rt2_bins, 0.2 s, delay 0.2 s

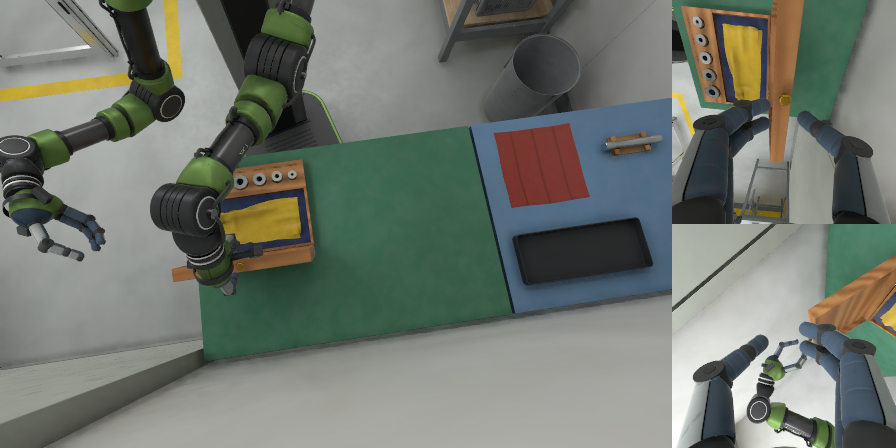R 503 -512 376, 85 41 -32, -48 35 -81, 34, tips 0 -26 146, 12 25 147, -12 25 147. L 647 -261 353, -4 1 -100, 97 -26 -4, 29, tips 0 24 145, 12 -23 146, -12 -23 146. Base. Camera 792 -96 1111, -18 8 -98, 40 92 0

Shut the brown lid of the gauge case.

0 128 128 128 128 128 128 186 128 128 128 128 128 128 128 128 128 128 128 128 128 128 128 195 128 128 128 128 128 128 128 128 128 128 128 128
